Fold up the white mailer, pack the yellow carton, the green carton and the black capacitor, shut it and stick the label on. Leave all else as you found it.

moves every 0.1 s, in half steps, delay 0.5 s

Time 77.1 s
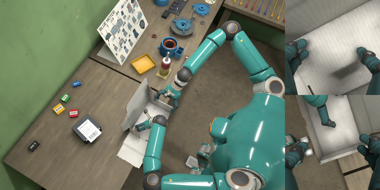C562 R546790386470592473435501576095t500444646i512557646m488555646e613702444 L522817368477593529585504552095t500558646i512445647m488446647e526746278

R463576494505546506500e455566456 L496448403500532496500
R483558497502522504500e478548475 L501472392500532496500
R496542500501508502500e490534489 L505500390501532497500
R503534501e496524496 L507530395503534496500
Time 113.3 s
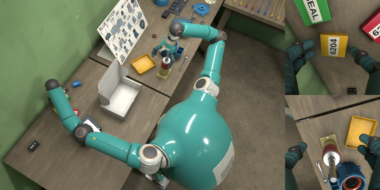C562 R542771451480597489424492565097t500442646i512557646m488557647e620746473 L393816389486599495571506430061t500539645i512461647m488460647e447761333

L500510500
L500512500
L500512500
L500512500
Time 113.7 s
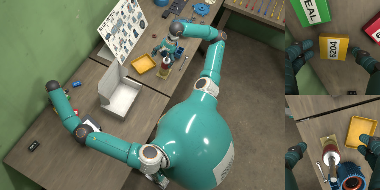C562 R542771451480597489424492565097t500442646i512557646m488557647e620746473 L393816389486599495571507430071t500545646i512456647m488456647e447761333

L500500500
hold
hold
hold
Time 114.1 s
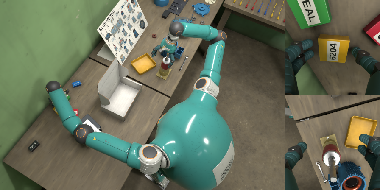C562 R543771451480597489424492565097t500442646i512557646m488557647e620746473 L393818389486599495571507430072t500545646i512456647m488456647e447762333

hold
hold
L500498500t500498500i500502500m500501500
L500496500t500491500i500509500m500509500
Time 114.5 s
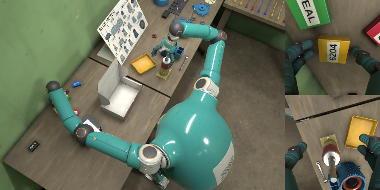C562 R543771451480597489424492565097t500442646i512557646m488557647e620746473 L393818389486599495571506430072t500545646i512456647m488456647e447762333

Lt500488500i500512500m500512500
Lt500488500i500512500m500512500
Lt500499500i500501500m500501500
Lt500495499i500503499m500503499
Lt500491498i500506499m500506499
Lt500487497i500510498m500509498
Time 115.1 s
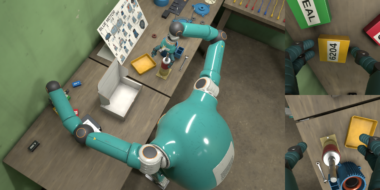C562 R543771451480597489424492565097t500442646i512557646m488557647e620746473 L393818389486599495571507430059t500538646i512463647m488462647e447762333

hold
Lt500486497i500511498m500511498
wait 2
L500480500
L504456499
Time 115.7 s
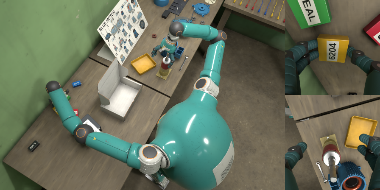C562 R542771451480597489424492565097t500442646i512557646m488557647e620746473 L393818389486599495571507430048t500533645i512468646m488468646e447762333

L512422496501496502500
L526400487500494500500
L550412473500492500500
L574440461500492500500
L594466451500492500500e482488410
L606476446500492500500e488462405
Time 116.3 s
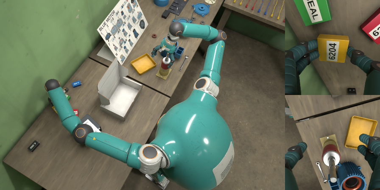C562 R542771451480597489424492565097t500442646i512557646m488557647e620746473 L394809388485599495572507431048t500533645i512468646m488468646e446758331

L615488442499492498500e494466413
L618494442499492496500e502466422
L618498442499492496500e505472432
L616498443500492497500e506478444
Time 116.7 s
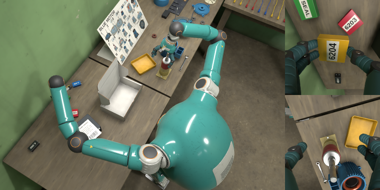C562 R542771451480597489424492565097t500442646i512557646m488557647e620746473 L408794381485599495575508435048t500533645i512468646m488468646e442754316

L620506448498492497500e504492461
L622500454499492498500e504490476
L625502467500492497500e502490499
L626502481500492497500
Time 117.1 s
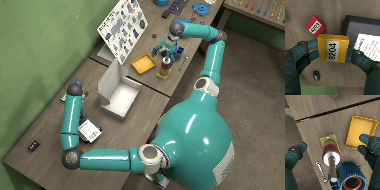C562 R542771451480597490424491565097t500442646i512557646m488557647e620746473 L433792369485599494579508439048t500533645i512468646m488468646e442746299

L624502508500492497500e496486569
L619502533499492498500e498478604
L605502562499492498500e508480632
L589504583500494497500e520472635
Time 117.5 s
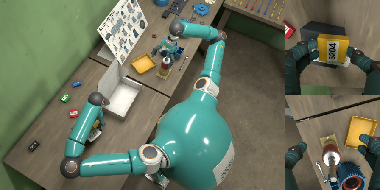C562 R542771451480597489424492565097t500442646i512557646m488557647e620746473 L459793359485599493582508444048t500533645i512468646m488468646e443744293

L571502599500494497500e532480630
L556502612500492497500e542490623
L538504618502492499500e543504609
L521506619502492499500e546506593
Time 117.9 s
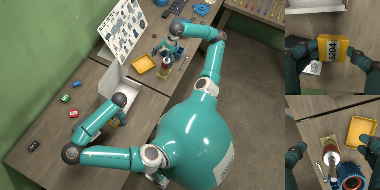C562 R543771451480597490424492565097t500442646i512557646m488557647e620746473 L484793365486599492585508448048t500533645i512468646m488468646e443740314

L487510612500492500500
L454508606501494502500
L457510568502496499500
L477504526
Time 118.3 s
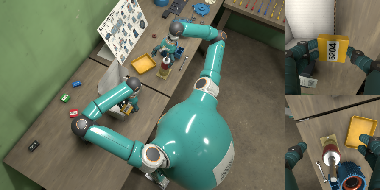C562 R542771452480597490424491565097t500442646i512557646m488557647e620746473 L496794388487599491588507453048t500533645i512468646m488468646e451738340

hold
hold
L491528505501500502500
L483558508
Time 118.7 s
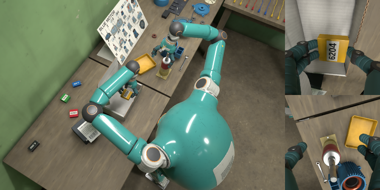C562 R542772452480597489424492565097t500442646i512557646m488557647e620746473 L491796409488599489590507458048t500533645i512468646m488468646e458740352

L487572506
L491568502
L498556501
L498540501
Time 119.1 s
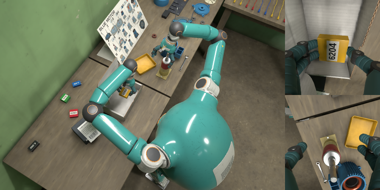C562 R543771451480597490424492565097t500442646i512557646m488557647e620746473 L490798410487599490590507458048t500533645i512468646m488468646e458742352

L500526500
L500518500t500490498i500508499m500508499
L502510499t500497500i500503500m500503500
Lt500501500i500499500m500499500
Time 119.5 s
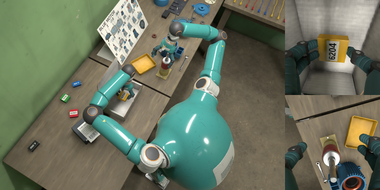C562 R542771451480597489424492565097t500442646i512557646m488557647e620746473 L488813410487599490590507458048t500533645i512468646m488468646e457750352

Lt500502500i500498500m500498500
Lt500503500i500497500m500497500
L500502500t500504500i500496500m500496500
Lt500506500i500495500m500495500
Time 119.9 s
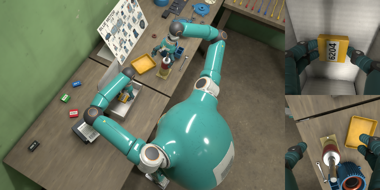C562 R543771451480597490424492565097t500442646i512557646m488557647e620746473 L488817410487599490590507458049t500533645i512467646m488467647e457753352

hold
Lt500505500
hold
hold
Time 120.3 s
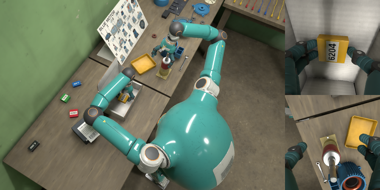C562 R542771451480597489424492565097t500442646i512557646m488557647e620746473 L488817410487599490590507458055t500536645i512464646m488464647e457753352

hold
L500460500e499472498
L503422498i500499500e499448496
L509408493500498500500
L518418483501494502500t500502500i500496500m500496500
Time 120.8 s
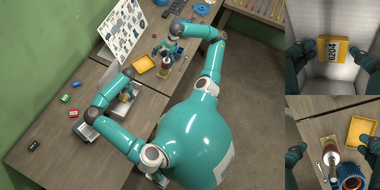C562 R542771451480597489424492565097t500442646i512557646m488557647e620746473 L488817410487599490590507458064t500541645i512461646m488461647e457753352

L541442452505482503500i500497500
L559464420511470507500m500497500
L536480392512466508500
L498488376511464507500e460474417
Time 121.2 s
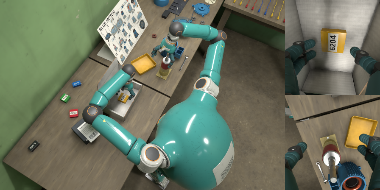C562 R543771451480597489424492565097t500442646i512557646m488557647e620746473 L489804410487599491591508458065t500542645i512460646m488461647e457745351

L470496373512464506500
L454500378512464506500
L434502392512464506500
L415504412512464506500
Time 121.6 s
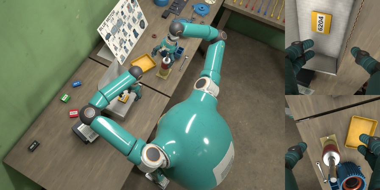C562 R543771451480597489424492565097t500442646i512557646m488557647e620746473 L497795394484599495596514476069t500544645i512458646m488457647e454738344

L397506444512464506500
L387506477512466503500
L382508510514466504500
L381508534514466504500e501512466
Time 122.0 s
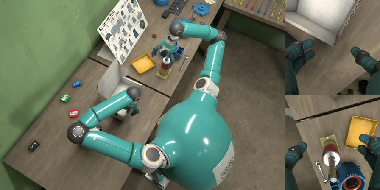C562 R543771451480597489424492565097t500442646i512557646m488557647e620746473 L488794369480598500598520504069t500544645i512458646m488457647e445735318

L384508554515466503500e498510501
L389510566517466505500e494514525
L392510573517466505500e491518540
L394508579518466503500e493516549
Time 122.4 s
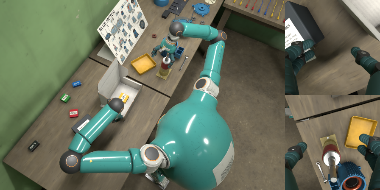C562 R543771451480597489424492565097t500442646i512557646m488557647e620746473 L464795363477597504593521531069t500544645i512458646m488457647e444738293

L397510582518466503500
L400512583518468503500
L402512583520468502500
L404512582520466502500
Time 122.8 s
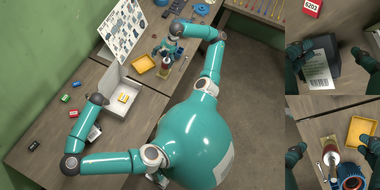C562 R543771451480597490424492565097t500442646i512557646m488557647e620746473 L439797375473596508581518556069t500544645i512458646m488457647e443741297

L415518576520466502500e507522573
L430522566520470502500e510518564
L461514541512482503500
L489506519
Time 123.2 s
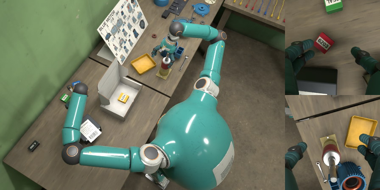C562 R542771451480597490424492565097t500442646i512557646m488557647e620746473 L417800392469594514564510576069t500544645i512458646m488457647e442746310

L502502506
hold
hold
hold
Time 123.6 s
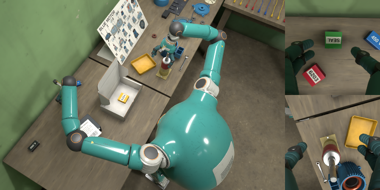C562 R542771452480597490424492565097t500442646i512557646m488557647e620746473 L402803405465592517547501588069t500544645i512458646m488457647e444750323

hold
L501498502
hold
hold
hold
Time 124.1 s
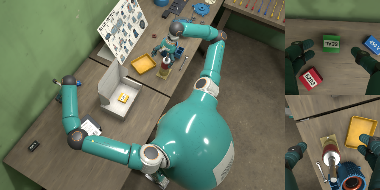C562 R542771451480597489424492565097t500442646i512557646m488557647e620746473 L402804405465592518547501588069t500544645i512458646m488457647e444750323

L490522503t500497500i500502500m500502500
L481542505502498499500t500493500i500505500m500505500
L483556504t500497500i500502500m500502500
L491552502t500492500i500506500m500506500
L497534500t500502500i500499500m500499500
Li500499500m500499500
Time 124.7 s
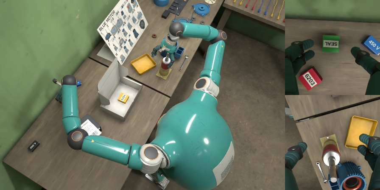C562 R543771451480597489424492565097t500442646i512557646m488557647e620746473 L402804406465592518547501588069t500544645i512458646m488457647e444751324

hold
hold
hold
hold
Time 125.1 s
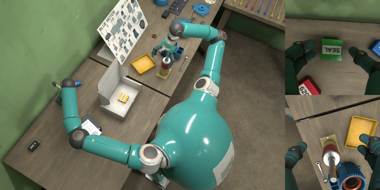C562 R542771451480597489424492565097t500442646i512557646m488557647e620746473 L399815406465592518546500589059t500537645i512462646m488462647e444756325

hold
L500500497
hold
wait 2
L500502500
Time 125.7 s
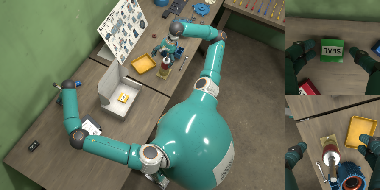C562 R543771451480597489424492565097t500442646i512557646m488557647e620746473 L399815406465592518546500589064t500541645i512460646m488460647e444756325

L500508500
L500512500
L500512500
L500510500
L500512500
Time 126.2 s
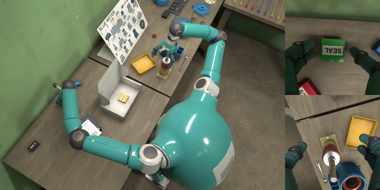C562 R543771451480597489424492565097t500442646i512557646m488557647e620746473 L399815406465592518546500589064t500541645i512460646m488460647e444756325

L500512500
L500500500
hold
hold
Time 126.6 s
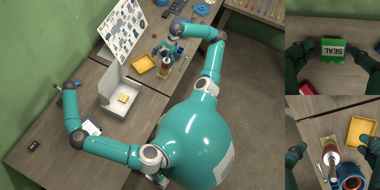C562 R542771451480597489424492565097t500442646i512557646m488557647e620746473 L399818406465592518546500589064t500541645i512460646m488460647e444758325

hold
hold
hold
L500498500t500495500i500505500m500505500
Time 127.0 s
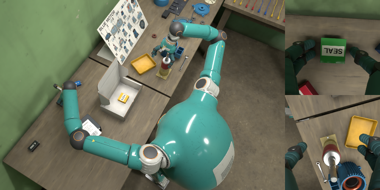C562 R542771451480597489424492565097t500442646i512557646m488557647e620746473 L399818406465592518546500589064t500541645i512460646m488460646e444758325

L500496500t500491500i500509500m500509500
Lt500488500i500512500m500512500
Lt500488500i500512500m500512500
Lt500498500i500502500m500502500
Lt500496499i500503499m500503499
Lt500493498i500505499m500504499
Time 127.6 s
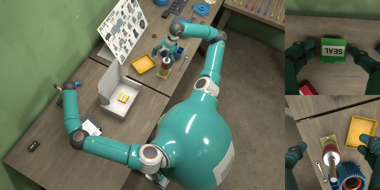C562 R542771451480597489424492565097t500442646i512557646m488557647e620746473 L399817406465592518546500589057t500537645i512464646m488463647e444758325

Lt500492498m500505499
Lt500491498i500507499m500507499
hold
hold
L500480500
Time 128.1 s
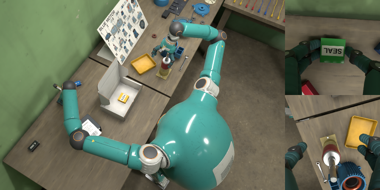C562 R542771451480597489424492565097t500442646i512557646m488557647e620746473 L399817406465592518546500589042t500530645i512471646m488471646e444758325

L503458500500502500500
L512426493497512500500
L528408483495524497500
L550416470495530497500e493450452
L573440457495530497500
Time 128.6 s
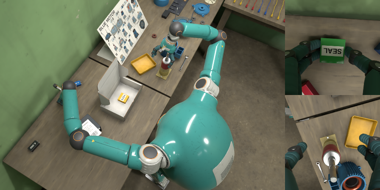C562 R542771451480597489424492565097t500442646i512557646m488557647e620746473 L399817406465592518546500589040t500529645i512472646m488472646e444757325

L592462445495530497500
L602476439495532497500
L607488435495532497500
L608494437496532495500
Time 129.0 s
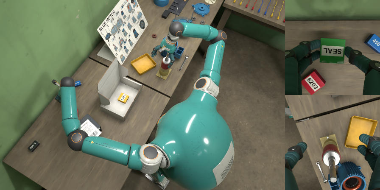C562 R542771451480597489424492565097t500442646i512557646m488557647e620746473 L403801404468593520556501583040t500529645i512472646m488472647e443748318

L608498437496532495500e508484433
L610500435496530495500e513480439
L612500441498530497500e512484447
L613502446498532497500e512486457
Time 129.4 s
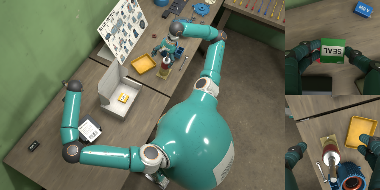C562 R542771451480597489424492565097t500442646i512557646m488557647e620746473 L423793392475594524574503567040t500529645i512472646m488472647e442744302

L615502455495534494500
L619504464494534492500
L620502481493532491500
L620502496491532489500
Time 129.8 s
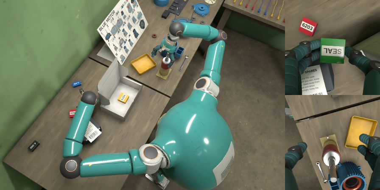C562 R542772451480597489424492565097t500442646i512557646m488557647e620746473 L447792378482595526587503549040t500529645i512472646m488472647e444741288

L614502524494534492500
L607504550499532496500e490504626
L588504578506530501500e500504631
L566502598514530504500
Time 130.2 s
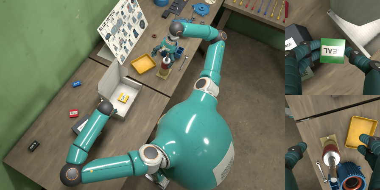C562 R542771451480597489424492565097t500442646i512557646m488557647e620746473 L472792369492596527597501526040t500529645i512472646m488472647e445739287

L549504609515530503500
L534504616514530502500
L511504617511530501500
L487506612510530500500
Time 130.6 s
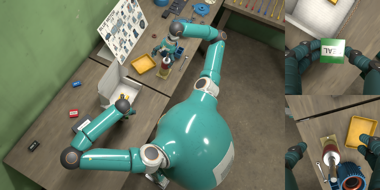C562 R542771451480597490424492565097t500442646i512557646m488557647e620746473 L496793376502597525600498502040t500529645i512472646m488472647e443740312

L454508603508530501500e507522525
L431508586508530501500e503520510
L446504551506518501500e498512497
hold
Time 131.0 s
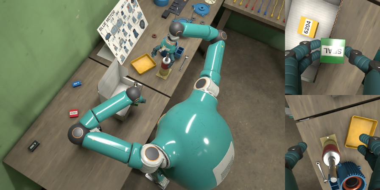C562 R543771451480597490424492565097t500442646i512557646m488557647e620746473 L506794400506594533598501479040t500529645i512472646m488472647e447744333

L496498501
hold
L497504500
L492530503
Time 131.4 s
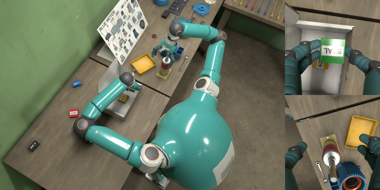C562 R542771451480597490424492565097t500442646i512557646m488557647e620746473 L497795421513593536591503459040t500529645i512472646m488472647e449748337

L488558507
L489572506
L494570505
L496556501
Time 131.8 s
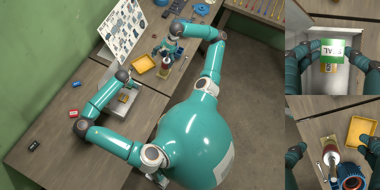C562 R543771451480597490424492565097t500442646i512557646m488557647e620746473 L495795421513592536591504458040t500529645i512472646m488472647e448749337

L497540500
L500526500
L500518500t500494499i500505499m500505499
L500510500t500498500i500502500m500502500
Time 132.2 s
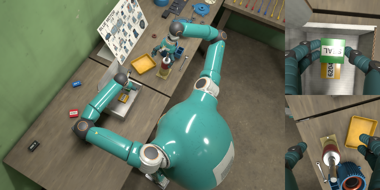C562 R542771451480597489424492565097t500442646i512557646m488557647e620746473 L494808422513592536591503458040t500529645i512472646m488472647e448757337

Lt500501500i500499500m500499500
Lt500502500i500498500m500498500
L500502500500502500500t500503500i500497500m500496500
Lt500504500i500496500m500496500
